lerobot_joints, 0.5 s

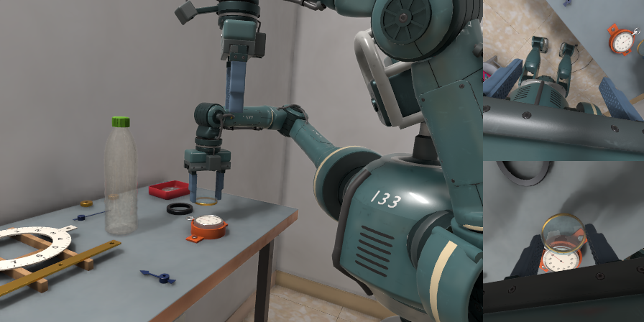R joints -31 116 44 111 -66 91 -76, 388 -333 71, 1 -1 -100, -91 -41 0, 60. L joints 158 -7 -122 56 -15 106 -128, 350 -45 317, 0 0 -100, 0 -100 0, 110. Torso joints 397. Base. Camera 391 535 330, -10 -98 -18, -99 9 6
{"right_j1.pos": -30.6, "right_j2.pos": 116.4, "right_j3.pos": 43.9, "right_j4.pos": 111.4, "right_j5.pos": -66.0, "right_j6.pos": 91.0, "right_j7.pos": -76.3, "right_grip.pos": 55, "left_j1.pos": 158.5, "left_j2.pos": -6.6, "left_j3.pos": -122.5, "left_j4.pos": 56.1, "left_j5.pos": -15.2, "left_j6.pos": 106.0, "left_j7.pos": -127.7, "left_grip.pos": 100, "t1.pos": 397.3, "forward.pos": 0.0, "left.pos": 0.0, "turn_left.pos": 0.0}

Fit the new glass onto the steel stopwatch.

{"right_j1.pos": -35.4, "right_j2.pos": 124.8, "right_j3.pos": 49.2, "right_j4.pos": 116.7, "right_j5.pos": -62.1, "right_j6.pos": 84.9, "right_j7.pos": -77.4, "right_grip.pos": 51, "left_j1.pos": 158.4, "left_j2.pos": -6.7, "left_j3.pos": -122.5, "left_j4.pos": 56.1, "left_j5.pos": -15.2, "left_j6.pos": 106.0, "left_j7.pos": -127.7, "left_grip.pos": 100, "t1.pos": 397.3, "forward.pos": -0.1, "left.pos": 0.1, "turn_left.pos": 0.0}
